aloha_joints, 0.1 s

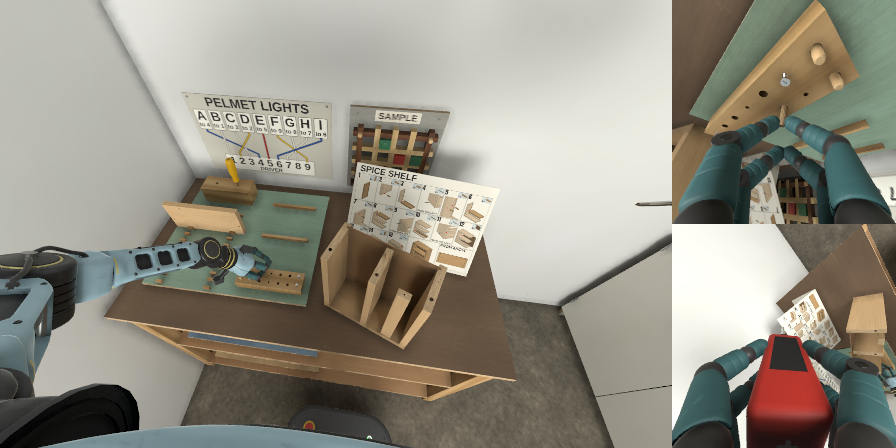R joints 142 105 -91 131 -85 101 67, 366 -400 628, 63 0 -78, -60 65 -48, 33, tips 20 -23 130, 19 27 130, -19 23 130, -19 -25 131. L joints 49 51 -97 67 119 -18 -148, 509 290 78, 39 -38 -84, 71 71 0, 3, tips 18 8 131, 19 -11 132, -19 -6 130, -19 6 130. Torso joints 923. Base. Head 8 52. Camera 128 10 817, 61 9 -79, 14 -99 0
[0.863, 0.886, -1.691, 1.166, 2.076, -0.321, -2.591, 0.03, 0.018, 0.008, 0.131, 0.019, -0.011, 0.132, -0.019, -0.006, 0.130, -0.019, 0.006, 0.130, 2.473, 1.827, -1.585, 2.283, -1.478, 1.755, 1.167, 0.30, 0.020, -0.023, 0.130, 0.019, 0.027, 0.130, -0.019, 0.023, 0.130, -0.019, -0.025, 0.131, 0.923, 0.000, 0.000, 0.000, 0.139, 0.906]

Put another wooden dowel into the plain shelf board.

[1.026, 0.970, -1.844, 1.339, 1.957, -0.294, -2.379, 0.00, 0.018, 0.004, 0.130, 0.019, -0.003, 0.129, -0.019, -0.003, 0.129, -0.019, 0.004, 0.129, 2.474, 1.828, -1.584, 2.284, -1.476, 1.757, 1.168, 0.17, 0.019, 0.014, 0.110, 0.018, -0.029, 0.084, -0.021, -0.028, 0.089, -0.021, 0.029, 0.086, 0.924, 0.000, 0.000, 0.000, 0.138, 0.906]
